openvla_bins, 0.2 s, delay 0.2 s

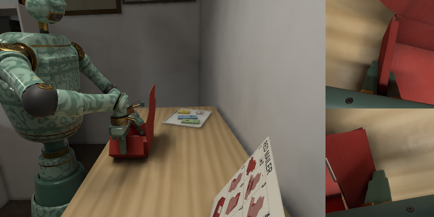R -161 175 896, 6 96 27, -6 27 -96, 0. L -116 129 1205, 51 83 22, -7 29 -95, 9. Base. Camera 490, -3 -96 -29

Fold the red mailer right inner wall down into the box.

131 112 138 126 134 107 1 128 128 128 128 128 127 0 128 128 128
